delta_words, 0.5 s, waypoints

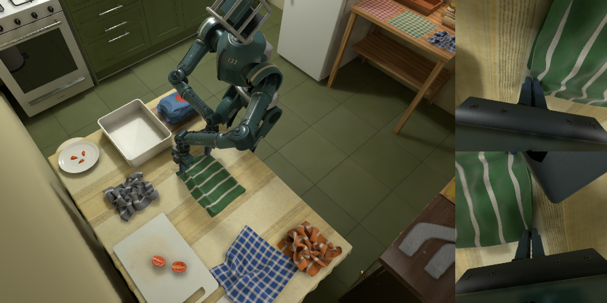R -96 1404 984, -18 95 -25, -69 5 72, 5. L -216 1404 881, -10 98 -19, 69 -7 -72, 4. Base. Camera 2180, 1 82 58, 100 -1 0

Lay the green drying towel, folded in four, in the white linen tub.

R right 1 up 67 near 1 tipaway 2 cw 4 tipleft 2 close 1 L right 1 up 64 near 5 tipaway 2 cw 3 tipleft 2 open 1 B500500500
